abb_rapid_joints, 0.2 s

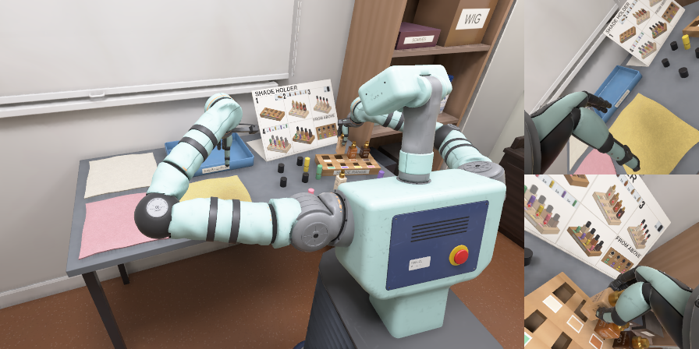R joints 90 52 -57 92 84 -101 97, 666 -153 115, -1 1 -100, 99 -15 -1, 25, tips 13 20 105, 18 57 105, 3 58 106. L joints 7 95 42 125 119 -101 71, 451 364 231, 0 0 -100, -100 0 0, 81, tips 13 10 103, 18 -89 104, 3 -89 105. Torso joints 119. Base. Camera -341 476 707, 79 -23 -56, -25 -97 4
T_ROB_R: MoveAbsJ [90.3,52.3,-56.5,91.9,83.7,-101.3,96.6], vmax, fine, tool0;
T_ROB_R: g_MoveTo 24.9;
T_ROB_R: Set_thumb [12.9,20.0,104.5];
T_ROB_R: Set_index [17.7,57.4,105.4];
T_ROB_R: Set_middle [3.0,57.7,105.5];
T_ROB_L: MoveAbsJ [7.0,95.2,41.6,125.0,119.1,-100.7,71.3], vmax, fine, tool0;
T_ROB_L: g_MoveTo 80.6;
T_ROB_L: Set_thumb [12.7,10.3,103.3];
T_ROB_L: Set_index [17.8,-89.0,104.3];
T_ROB_L: Set_middle [3.4,-89.5,105.3];
Set_torso [118.8];
Set_base [0.0,0.0,0.0];

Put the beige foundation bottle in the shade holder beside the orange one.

T_ROB_R: MoveAbsJ [89.0,52.0,-56.9,92.1,81.8,-99.9,96.5], vmax, fine, tool0;
T_ROB_R: g_MoveTo 10.1;
T_ROB_R: Set_thumb [14.0,36.6,100.4];
T_ROB_R: Set_index [16.8,46.8,102.4];
T_ROB_R: Set_middle [3.3,51.2,103.5];
Set_base [0.1,0.2,0.0];
